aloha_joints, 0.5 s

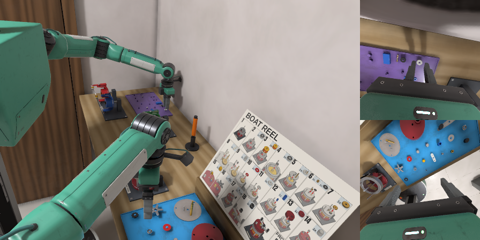R joints 69 54 -69 116 -100 98 -121, 518 -256 998, 0 0 -100, 0 -100 0, 110. L joints 54 66 -68 75 79 -76 29, 583 576 840, 0 0 -100, 36 -93 0, 23. Torso joints 681. Base. Camera 530 -764 1536, 9 86 -50, 100 -6 8
[0.951, 1.148, -1.181, 1.316, 1.381, -1.334, 0.508, 0.21, 1.207, 0.936, -1.211, 2.018, -1.738, 1.716, -2.110, 1.00, 0.681, 0.000, 0.000, 0.000]

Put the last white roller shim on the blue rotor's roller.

[0.935, 1.140, -1.184, 1.300, 1.374, -1.310, 0.503, 0.21, 1.207, 0.936, -1.211, 2.017, -1.738, 1.716, -2.111, 1.00, 0.681, 0.000, 0.000, -0.001]
